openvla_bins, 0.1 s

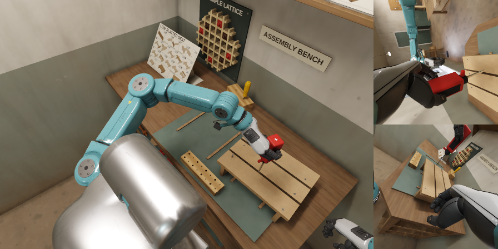R 460 362 682, 0 64 77, -28 -74 62, 17, tips 15 30 124, 24 63 125, 7 63 125. L 282 75 721, 76 21 62, -27 -76 59, 36, tips 15 -21 124, 24 -73 126, 6 -71 125. Base. Camera 959, 0 -64 -77

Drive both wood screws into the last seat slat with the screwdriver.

128 128 128 128 128 128 48 128 128 128 128 128 128 128 128 128 117 116 139 128 123 123 54 128 128 128 128 128 128 128 128 128 128 128 128
